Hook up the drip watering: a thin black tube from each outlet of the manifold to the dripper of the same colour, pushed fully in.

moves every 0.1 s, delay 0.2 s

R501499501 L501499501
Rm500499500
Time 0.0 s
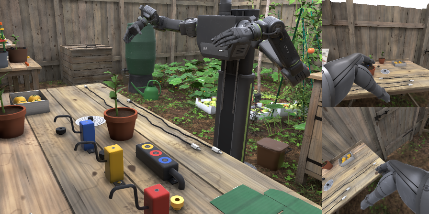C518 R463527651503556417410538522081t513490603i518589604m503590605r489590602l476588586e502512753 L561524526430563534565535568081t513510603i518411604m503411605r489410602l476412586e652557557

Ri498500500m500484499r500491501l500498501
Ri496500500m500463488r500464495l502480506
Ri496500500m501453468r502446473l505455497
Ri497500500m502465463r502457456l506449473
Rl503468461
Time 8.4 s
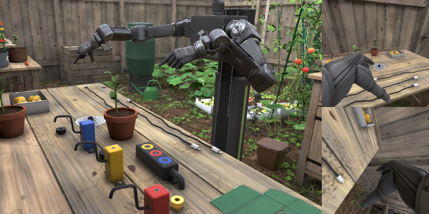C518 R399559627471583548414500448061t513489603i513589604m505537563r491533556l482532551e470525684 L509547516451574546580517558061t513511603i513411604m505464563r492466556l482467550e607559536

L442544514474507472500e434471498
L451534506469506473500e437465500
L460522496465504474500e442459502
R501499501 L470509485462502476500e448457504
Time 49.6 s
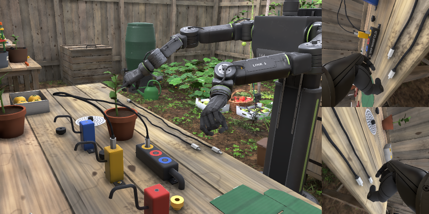C518 R466582564470583547416499446014t514520591i514558592m505536562r492533555l482533550e540524617 L546582439530583453584500554014t514479591i514442592m505464563r492466555l482467550e627528476

hold
R501511501 L501511501
R501523501 L502523500
R501533501 L502533500500501500500
R501535501500501499500 L502535500
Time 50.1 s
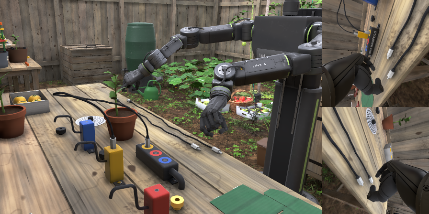C518 R466584564470583547416500446014t514520591i514558592m505536562r492533555l482533550e540524617 L546584440530583453584500554014t514479591i514442592m505464563r492466555l482467550e627529476

R501528501 L502529501
R502520501500500500500 L502520501
L502511501
R502504501
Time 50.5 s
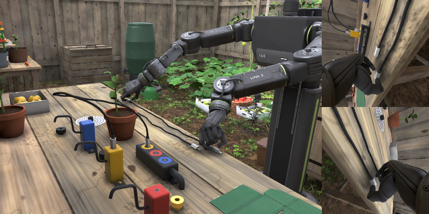C518 R466595564471583547415501447014t514520591i514558592m505536562r492533555l482533550e541531614 L546595440530583453585500553014t514479591i514442592m505464563r492466555l482467550e625534478

hold
Rt501500500 Lt501500500
Ri500499500
hold
Rt501504500i500495500 Lt501496500i501505500
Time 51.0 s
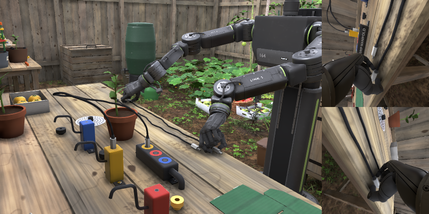C518 R466596564470583547415500447014t513521590i514559591m505536562r492533555l482533550e542532613 L546596440529583452585501553014t514479590i514442591m505464563r492466555l482467550e625536479

hold
Rt501504500 Lt501496500
Ri501496500 Li501505500
Ri501496500
Rt501502501i501496501 Lt500498500i500504500
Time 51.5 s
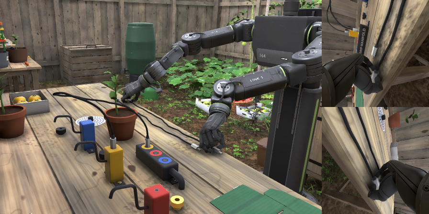C518 R466596564470583547415500447009t514524590i514556591m505536562r492533555l482533550e542532613 L546596440529583452585501553009t514476590i515445591m505464563r492466555l482467550e625536479

Ri501496501 Li500504500
Rt501503501i500496501 Lt501497501
Rt501503500i500495500 Lt501499501i500502501
Lt501494497i501506497m500500499r500500499
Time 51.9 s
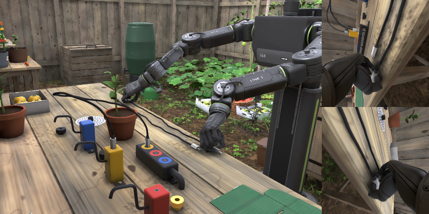C518 R466596564470583546415500447006t514526591i515553591m505536562r492533555l482533550e542532613 L546596440529583452585501553006t514474590i515448591m505464563r492466555l482467550e625536479

Rt501502498i501496498 Lt502487492i503513492m500500497r500500497l501500498
R501503501t502510494i502489494m500500498r500501498l500500498 Lt503481488i504518488
Rt503517489i504483489m500500497r500500497 Lt503483490i504517490m500500497
Rt503519489i504483489 Lt503483491i504517490m500500497r500500498l500500498
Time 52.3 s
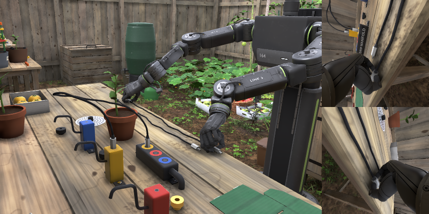C518 R466596564470583547415500447004t514527590i515551591m505536562r492533555l482533550e542532613 L546596440529583452585500553002t514471589i515450590m506464561r492466553l482467549e625536479

R502498501i504483490m500500497r500500498l500500498 L501499501r500500498
R502493501t502518491r500500498 L501495501t502483490m500500497r500500498l500500498
R501487501t502517491i504482489m500500497r500500498l501500498 L501490500i504518489r500500498l500499498
R501482501499501500500t501513493i503486492r500500498l501501498 L502485500t502485491i504516490m500500497r500500498
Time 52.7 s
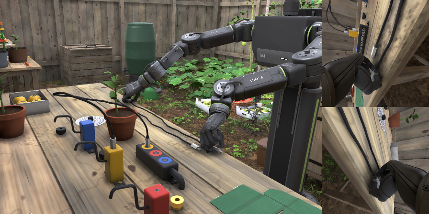C518 R466596564471583547415500447001t515529589i515550590m505536558r492534552l482533547e542532613 L546596440529583453585500553001t515471589i515450590m506464557r492466551l482467547e625536479

R502478501495503500500t501509496i502490495m500500497r500500498e497487507 L502482500501499501500t501489495i502512493r500500498l500499498
R502475501491505500500t501506497i502492496r500500498l500500498 L502480501503499503500t500494497i501508496m500500498r500500498e502490494
R501472501487506500500m500500498r500500498l500500498 L502476501505498505500m500499498r499499498l500499498e506488492
R501467501484507500500t500507497m500501498 L501470501507498507500t501494497i499508496e510483489
